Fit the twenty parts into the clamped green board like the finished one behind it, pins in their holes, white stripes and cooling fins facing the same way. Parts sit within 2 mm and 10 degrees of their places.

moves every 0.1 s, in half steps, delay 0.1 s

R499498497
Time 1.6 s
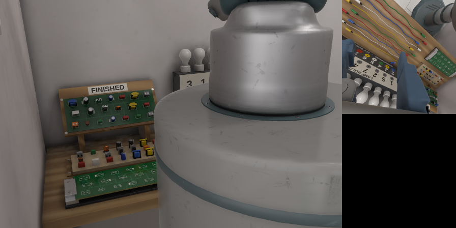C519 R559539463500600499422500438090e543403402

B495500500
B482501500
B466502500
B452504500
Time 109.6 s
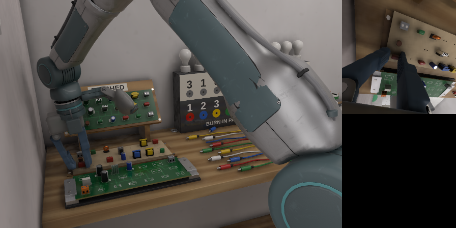C519 R439599434512599504594487532023e492485377

hold
hold
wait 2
R503498499500500500490
hold
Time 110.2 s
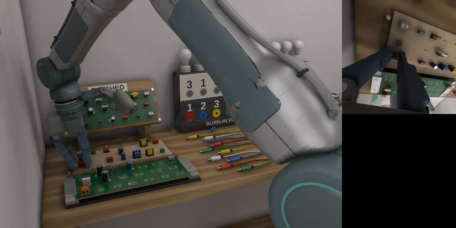C519 R439599434512599504594487532017e492485377

hold
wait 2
R503486499
R505472499
R518458492
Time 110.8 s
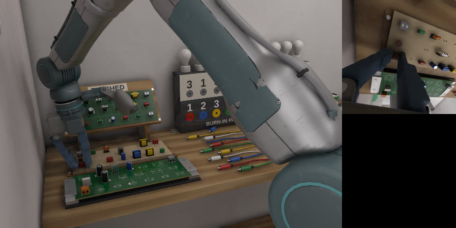C519 R439598434512599504594487532017e492485377

R536452482
R564460470
R583472461
R599488454
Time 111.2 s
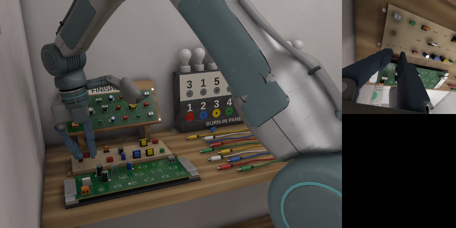C519 R445590431512599505594488532017e498478372

R604494452
R608498450
R607502451
R599512454
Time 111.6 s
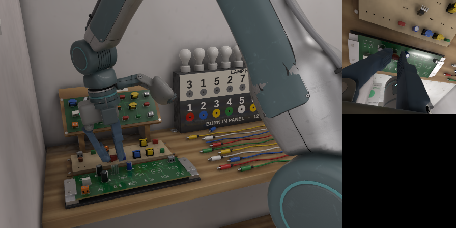C519 R465589422511599505594488532017e511467364

R586524460
R562526469
R542522480
R519512491500498500500
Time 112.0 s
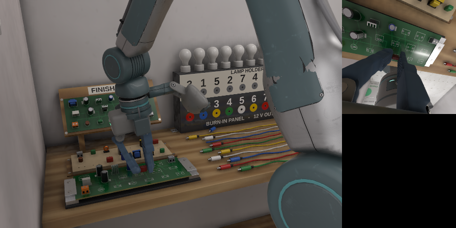C519 R483593413511599504594488532017e519463359

hold
R501498498500500500500
hold
hold
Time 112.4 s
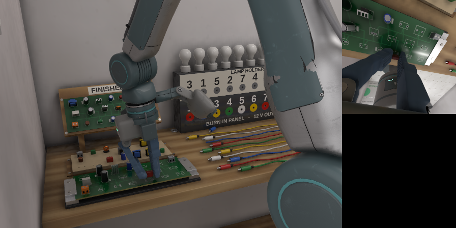C519 R485595412511599504594488533017e520463359

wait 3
R500500500
R499502502
R499506502
R500508500
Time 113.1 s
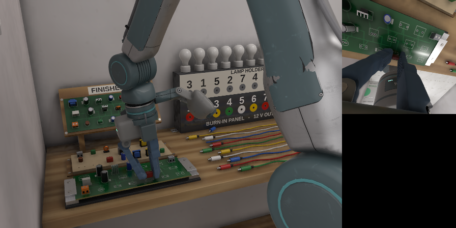C519 R485596413512599504594488533017e519463359

hold
hold
hold
R501500498500500500510
R501502498500500500504
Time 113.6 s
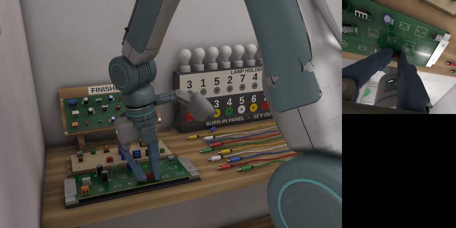C519 R485597413512599504594488533017e519463360

hold
hold
hold
hold
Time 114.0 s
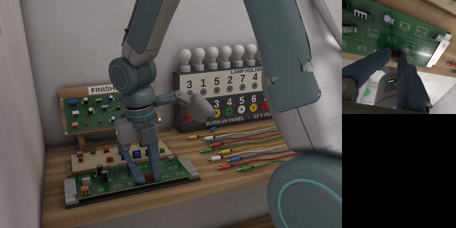C519 R485597413512599504594488533021e518464361

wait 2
R503492499
R502486501
R501480503
R495476504
R480474514
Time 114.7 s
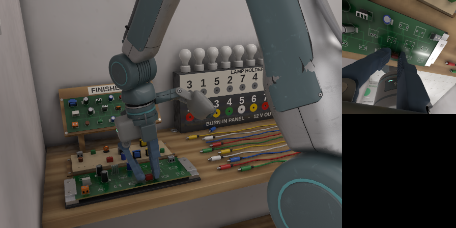C519 R485595413512599504594488533021e519463360

R464476525503500499500
R441486542504498498500
R425494553504498498500
R410498563504500498500
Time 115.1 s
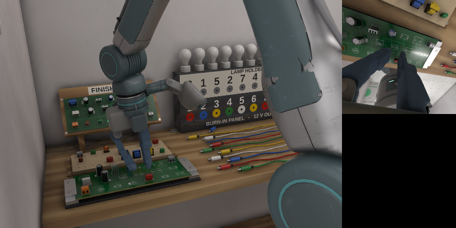C519 R478591418512599505594487533021e517464361

R405498567
R402496568505500499500
R401496570
R402498568507500500500
